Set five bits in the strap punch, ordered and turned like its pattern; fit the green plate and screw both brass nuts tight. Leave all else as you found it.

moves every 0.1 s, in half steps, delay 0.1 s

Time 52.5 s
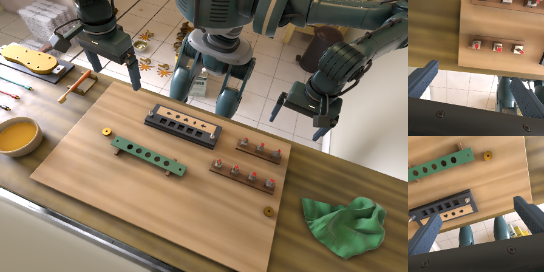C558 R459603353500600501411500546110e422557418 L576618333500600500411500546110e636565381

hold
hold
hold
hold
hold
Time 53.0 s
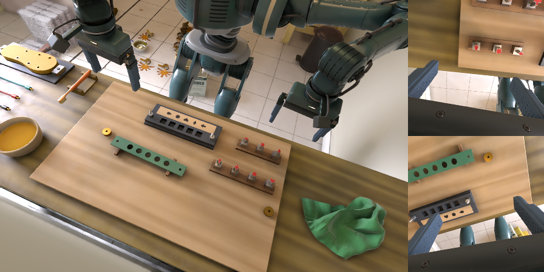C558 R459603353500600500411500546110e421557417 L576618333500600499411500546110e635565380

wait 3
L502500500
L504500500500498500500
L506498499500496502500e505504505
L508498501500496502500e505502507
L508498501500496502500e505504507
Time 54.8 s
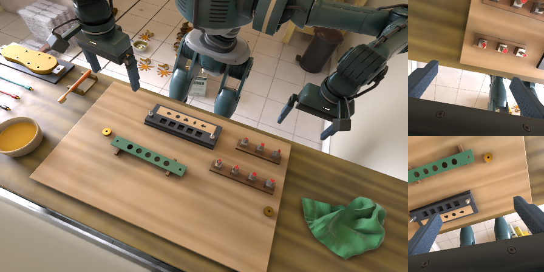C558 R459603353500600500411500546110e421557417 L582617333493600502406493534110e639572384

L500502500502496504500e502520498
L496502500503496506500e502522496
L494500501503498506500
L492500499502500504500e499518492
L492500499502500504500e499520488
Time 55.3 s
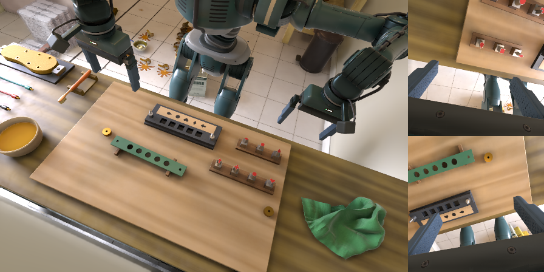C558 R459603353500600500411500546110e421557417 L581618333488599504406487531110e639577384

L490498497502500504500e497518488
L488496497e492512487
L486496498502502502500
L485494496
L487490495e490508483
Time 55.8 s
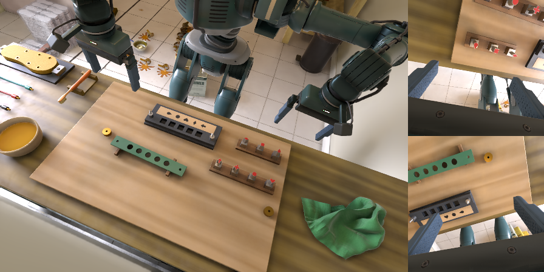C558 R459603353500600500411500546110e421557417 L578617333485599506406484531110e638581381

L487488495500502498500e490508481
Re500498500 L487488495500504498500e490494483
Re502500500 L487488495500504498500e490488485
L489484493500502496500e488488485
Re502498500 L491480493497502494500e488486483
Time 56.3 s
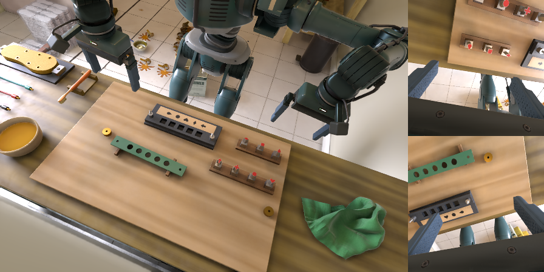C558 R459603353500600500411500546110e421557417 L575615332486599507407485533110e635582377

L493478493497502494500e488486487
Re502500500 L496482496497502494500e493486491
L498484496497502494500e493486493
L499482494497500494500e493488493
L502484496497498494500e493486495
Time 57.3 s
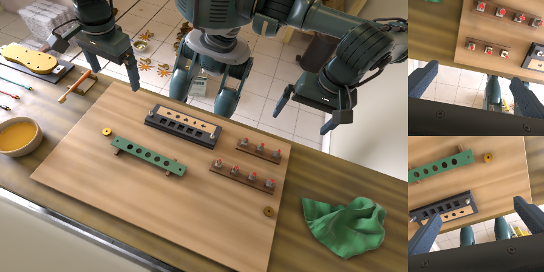C558 R459603353500600500411500546110e421557417 L574605329496600502406496534110e632575372

L504488498498500496500
L504490500
L504494500500498498500
L502496500500498498500
L502498500
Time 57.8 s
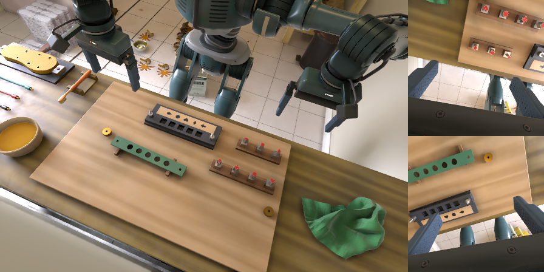C558 R459603353500600500411500546110e422557417 L575602329499600501406499533110e631572372

L500498500
hold
hold
R484490500500500500460 L500516500500500500460
R464482500500500500460 L502536500500500500460
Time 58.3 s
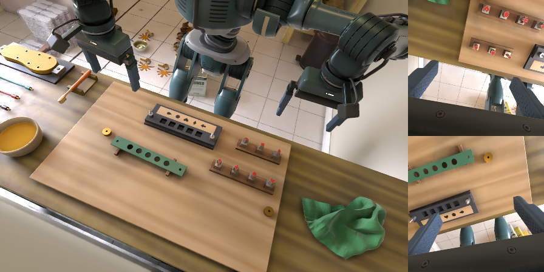C558 R459603353500600500411500546110e422557417 L575602328500600500405500533110e631572372

R430484502500500500460 L502564500500500500460
R402492503500500500460 L500584500500500500460
R394500502500500500460 L500596500498500498460
R403506501500500500460 L500600500498500500460
R434512502 L502592500500500500462
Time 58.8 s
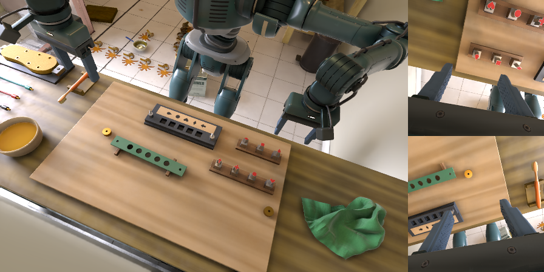C558 R436600354500600500411500546067e415558423 L575623328501600500405501533066e633578374

R460516503 L502576500
R482512500 L500552500
L500536502
L500518502
hold
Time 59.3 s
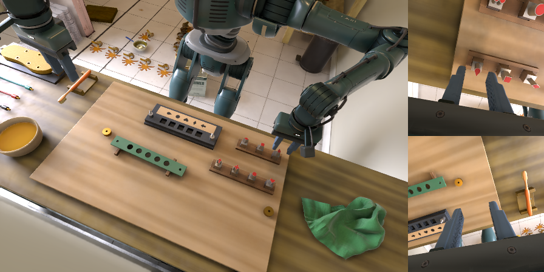C558 R429603354500600500411500546040e411560426 L575639328501600500405501533033e634581375

hold
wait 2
L498522500
L498544502
L498550502
L498542500500500502500
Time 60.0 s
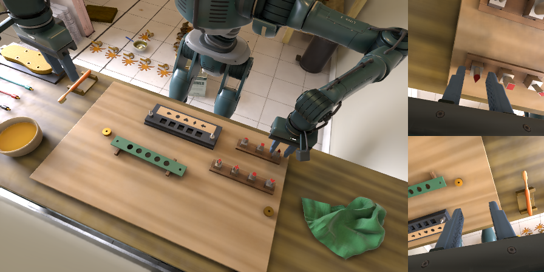C558 R429603354500600500411500546040e411560426 L575645329501600500405501533033e634581375

L498524500
L500510500
hold
hold
L500498500500500500481
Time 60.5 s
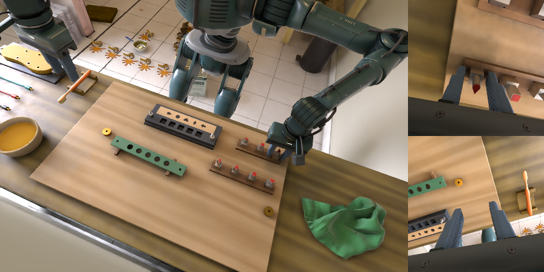C558 R429603354500600500411500546040e411560426 L575650329500600500405500533033e634582374

hold
L500500500
hold
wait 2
L500498500500500500493
L500482500500500500504
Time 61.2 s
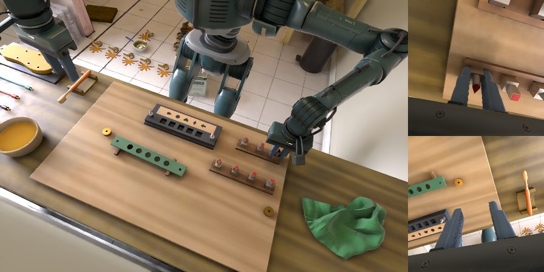C558 R429603354500600500411500546040e411560426 L575649329500600500405500533018e634582374

L498462500
L482436504500504500500
L461422511500510500500
L424440521500530500500
L395470532500550500500e449460443
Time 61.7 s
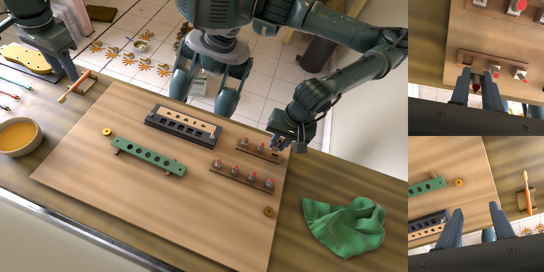C558 R429603354500600500411500546040e411560426 L569635330500600500408500538018e633580373

L383492536500562500500
L379498536500570500500
L381502534502570500500
L379500534500572502500e396472440
L379500534500570502500e391474448
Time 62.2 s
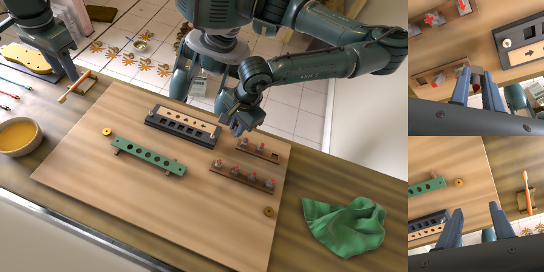C558 R429603354500600500411499546040e411560426 L537633340501600500447501585018e613570356

L381500534500570502500e388480457
L379500536500570502500e385486465
L381500534500568502500e382492475
L381502534500566502500
L383506534500560502500
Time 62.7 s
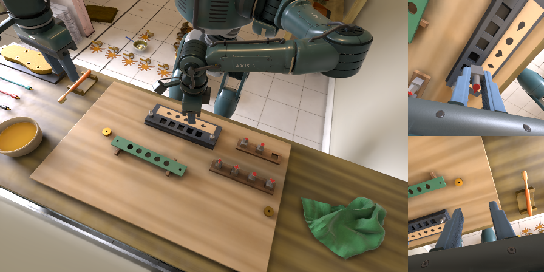C558 R429603354500600500411499546040e411560426 L505634350500600500510500600018e582565345

L403522529500542502500
L424538521500524500500
L459542511e454520501
L486536502e482514500
L500520498e502508498
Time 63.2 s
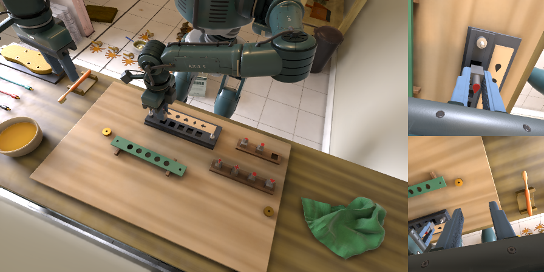C558 R429603354500600500411500546040e411560426 L485641356501600500537500593018e557570345

Le502502500
hold
L500500500500500500500
hold
L500502500
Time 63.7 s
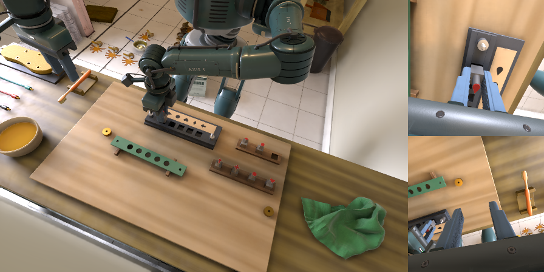C558 R429603354500600500411500546040e411560426 L485643356500600500536500593018e557571344

L498504500498500498500
L498508500
L500510500
L502510500
L500510500
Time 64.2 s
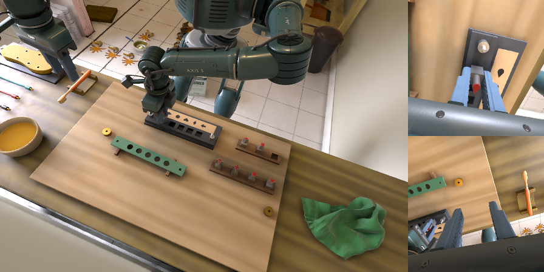C558 R429603354500600500411500546040e411560426 L484645356501600499536501593018e556572345

L500512500
L500512502
hold
hold
L500502500500500500514
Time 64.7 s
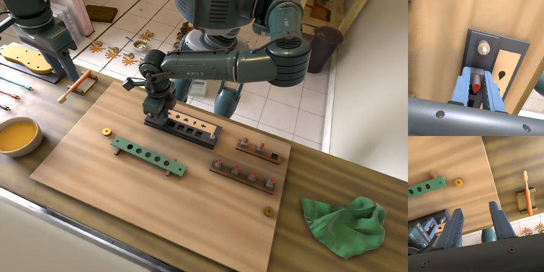C558 R429603354500600500411500546040e411560426 L484647356501600499536501593018e556573344

hold
hold
hold
L500490500
L500472500
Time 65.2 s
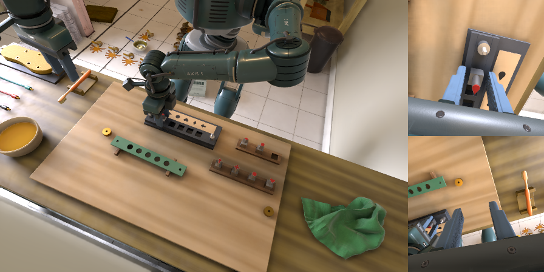C558 R429603354500600500411500546040e411560426 L485647356501600499536501593032e556573344

L505444495
L518418486e530456503
L547422468e557458502
L579452449e586480498
L601482434502500500500e607498500
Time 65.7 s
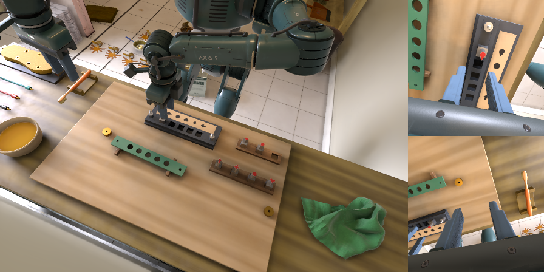C558 R429603354500600500411500546040e411560426 L491631351501600499536501593032e563565345

L608494427e609506505
L609498429e604512512
R500500500 L606500427e599512519
L606500427500500500500
L608500427
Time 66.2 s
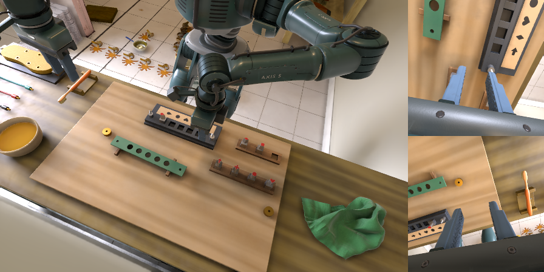C558 R429603354500600500411500546040e411560426 L520629332500600499536501593032e591567347

L608500427
L605502429e560512527
L597512434e549514525
L582528444500500500500e534514518
L556540463e519516510
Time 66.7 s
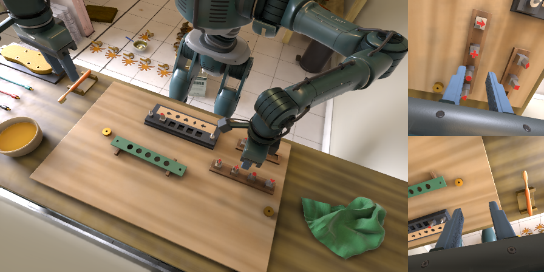C558 R429603354500600500411500546040e411560426 L548631313500600500536500593032e610572354

L526540481
L505530495
L500514500
hold
hold
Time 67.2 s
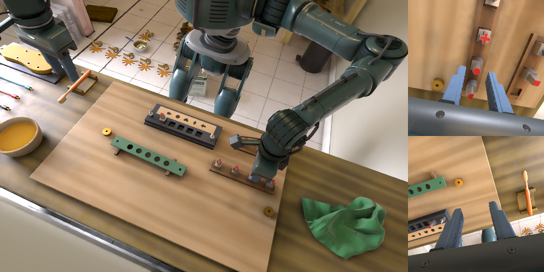C558 R429603354500600500411500546040e412560426 L553638309500600500536500593032e612575355

L498524500
L498546502
L500552502
L500544502
L500526500
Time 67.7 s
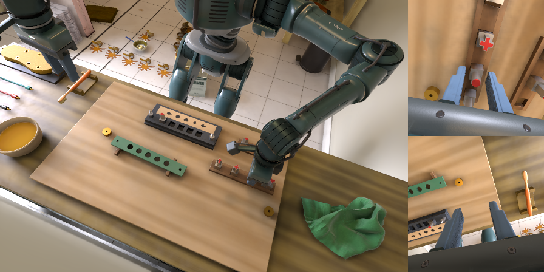C558 R429603354500600500411500546040e412560426 L553647309500600500536500593032e612577354

hold
hold
hold
L500500500500500500481
hold
hold
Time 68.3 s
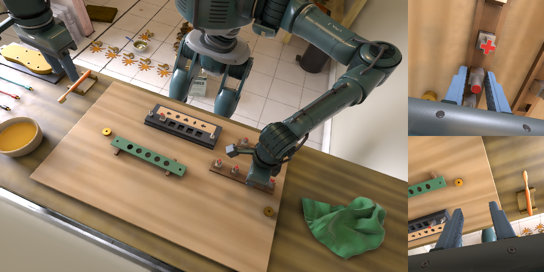C558 R429603354500600500411500546040e412560426 L553649309500600500536500593024e612579354

hold
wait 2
L500490500500500500494
L500474500
L493450505
L481426512e498470502
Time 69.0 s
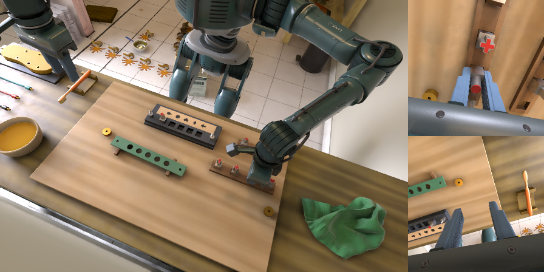C558 R429603354500600500411500546040e412560426 L553647309500600500536500593018e612578354

L457428529
L427452551
L409482565
L401496570
L399500570e436484473
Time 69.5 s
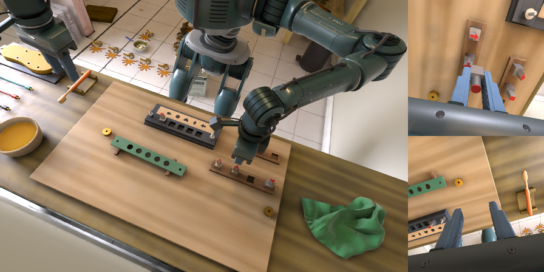C558 R429603354500600500411500546040e412560426 L539633319500600499536501593018e607572352

L401500568e429482474
L401498568e425484476
L401500570500498502500e417488479
L401502570e407492483
L403504568e404492489
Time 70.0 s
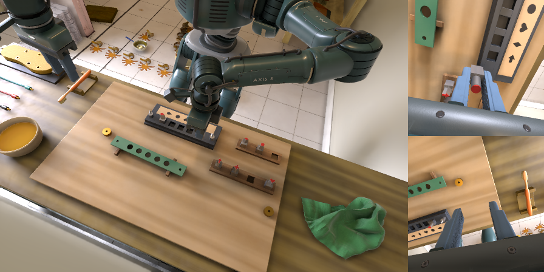C558 R429603354500600500411500546040e412560426 L512633338500600499536501593018e586568345

L414516558
L431532548
L457540529
L481538512
L496526502
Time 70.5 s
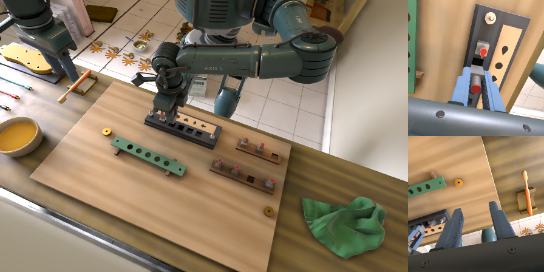C558 R429603354500600500411500546040e412560426 L492640353500600500535500594018e565570344

hold
hold
hold
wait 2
L502502500500500498500
L504504500
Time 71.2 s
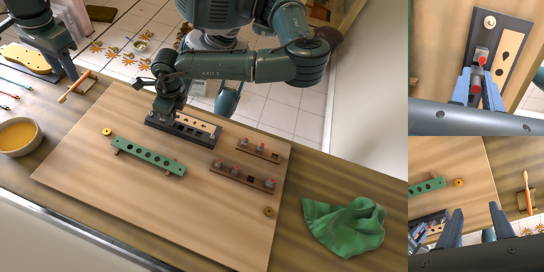C558 R429603354500600500411500546040e411560426 L491643353499600500535501594018e564572343

L502508500498502498500
L500510500
L500512500500500500500
L500512500
L500512500
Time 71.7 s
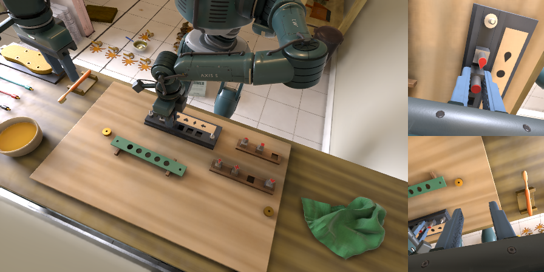C558 R429603354500600500411500546040e411560426 L492646353501600499536501593018e564573343

L500510500
hold
hold
L500502500500500500514
hold
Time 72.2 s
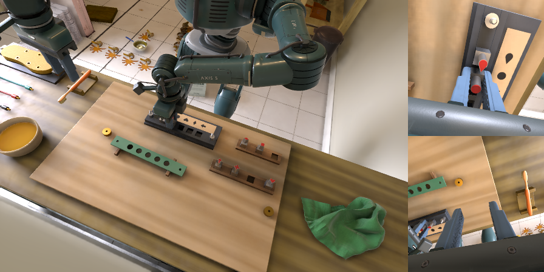C558 R429603354500600500411500546040e412560426 L492647353500600499536501593019e564574343

hold
hold
L500496500
L500480500
L502460498e504472504
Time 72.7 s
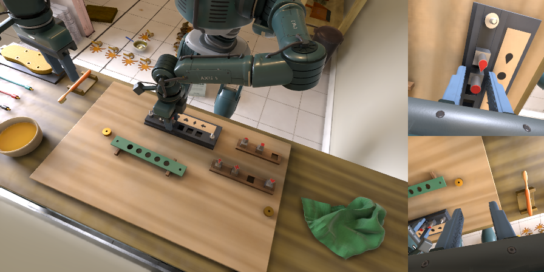C558 R429603354500600500411500546040e411560426 L492647353501600499536501593032e564574343

L511432493500492500500
L528414481500478500500
L556434463500446500500
L581466448500412500500e582480509
L586490444500394500500e582492511
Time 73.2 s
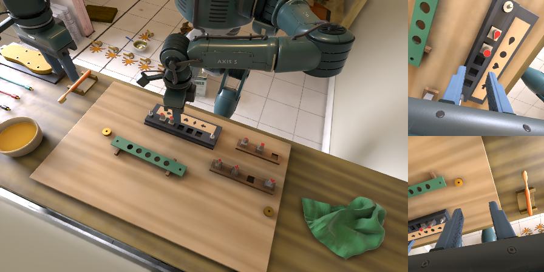C558 R429603354500600500411500546040e411560426 L500630347500600499508501600032e572565344

L584496446500388500500e578498513
L581500448500388498500e572500516
L581500448500388498500e569502518
L581500448500388500500e565504521
L580500446498388500500e561504523
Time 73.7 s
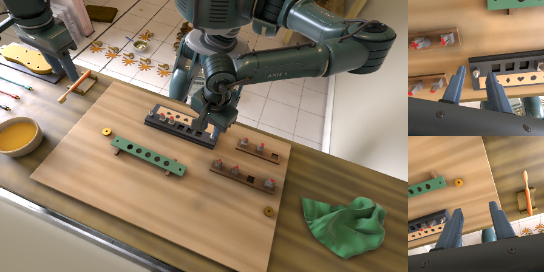C558 R429603354500600500411500546040e411560426 L523629332501600500418500557032e594565348

L579500449498388500500e557508524
L579500449500388498500e551510522
L579500449500390498500e543508521
L580502446498388498500e541510521
L584502444498386500500e539512522
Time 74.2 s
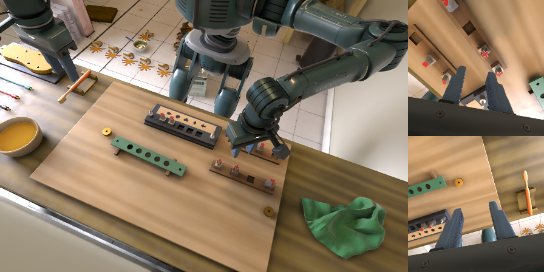C558 R429603354500600500411500546040e411560426 L545629318500600500410500457032e609567354

L584506446498392500500e533508520
L577520451500420498500e524516513
L565534456500450498500e515520506
L541542473500476500500e508516503
L517536490e502508500
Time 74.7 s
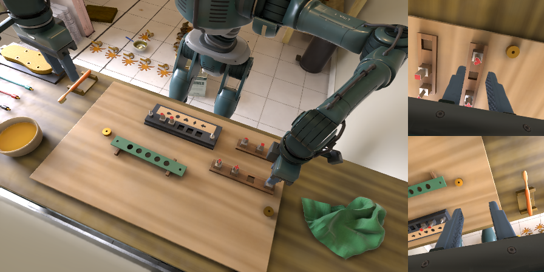C558 R429603354500600500411500546040e411560426 L565635305500600500463500407032e616570358

L502520498
hold
hold
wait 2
L500524502
L502546504
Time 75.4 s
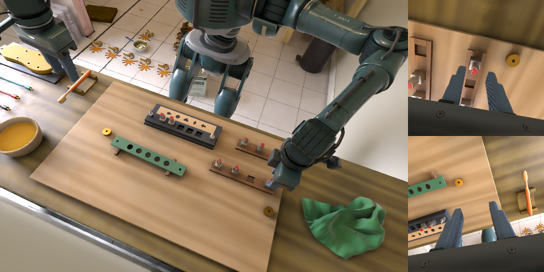C558 R429603354500600500411500546040e411560426 L565638304500600500463500407032e617572358

L502554502
L500544500498500500500
L500526500
hold
hold
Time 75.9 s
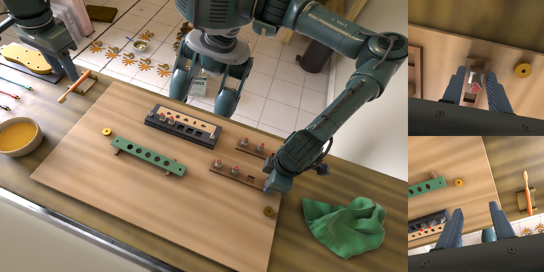C558 R429603354500600500411500546040e411560426 L566649305500600499463499407032e616575357

hold
L500500500500500500481
hold
hold
hold
hold
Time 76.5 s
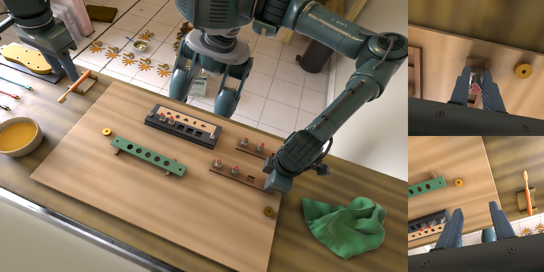C558 R429603354500600500411500546040e411560426 L566649305500600499463499407018e616575357

hold
L500490500500500500494
L500472500
L489450507500508500500
L470428520500520500500
L451434532502548500500e490474497
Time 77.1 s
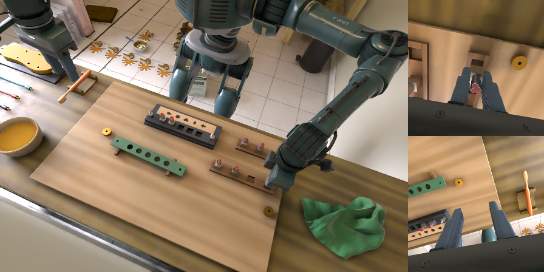C558 R429603354500600500411500546040e411560426 L564642306500600499459499409018e617574358

L435460544502580500500e481478490
L427488549500600500500e474486485
L427498549500606500500e472490483
L429500548502608500500e465492480
L431500548502608500500e463492480
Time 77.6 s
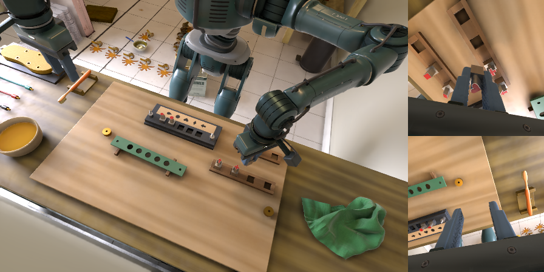C558 R429603354500600500411500546040e411560426 L546634318500600499406500467018e612569356

L431500546502606500500e461492480
L431500546500608500500e455492479
L429500548500610500500e453494479
L431500548500606502500e449496480
L431500546502606502500e445498480
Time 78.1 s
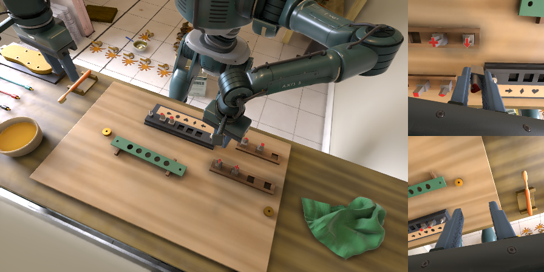C558 R429603354500600500411500546040e412560426 L528635331501600499422501562018e600567350

L429500546502608500500e441496481
L429500548500608500500e438498483
L427500549500608502500e436500485
L429510548500596502500e432504488
L435524544500568500500
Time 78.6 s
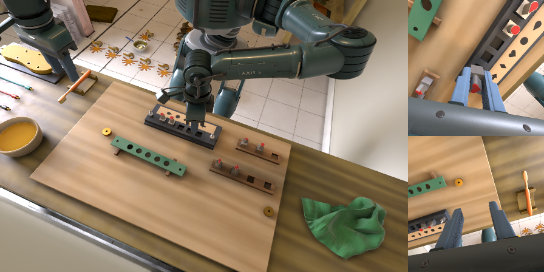C558 R429603354500600500411500546040e411560426 L508635344500600499510501599018e584566345

L448534534500542500500
L472534517
L493526507500504502500
L500512502
L500502500
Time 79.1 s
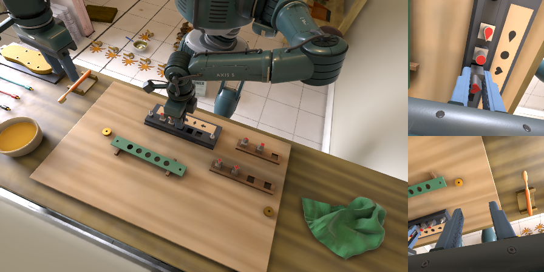C558 R429603354500600500411500546040e412560426 L499643350499600499536501593018e572570343

hold
hold
L502500500
L502504498500498498500
L500508498
L500510498
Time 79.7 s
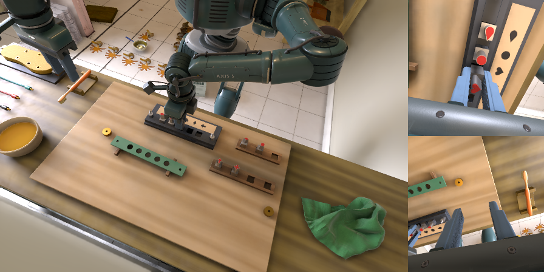C558 R429603354500600500411500546040e412560426 L499643350500600499535501594018e572570343

L500510500
L500510500
L500512500
L500512500
L500508500
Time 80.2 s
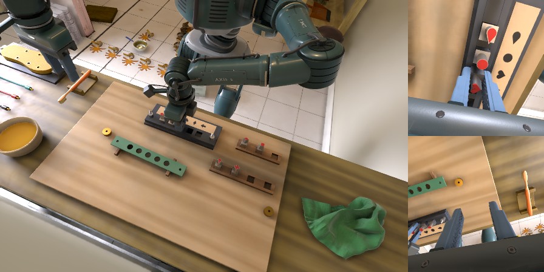C558 R429603354500600500411500546040e412560426 L499646350500600499535501594018e571572343

hold
hold
L500500500500500500514
hold
hold
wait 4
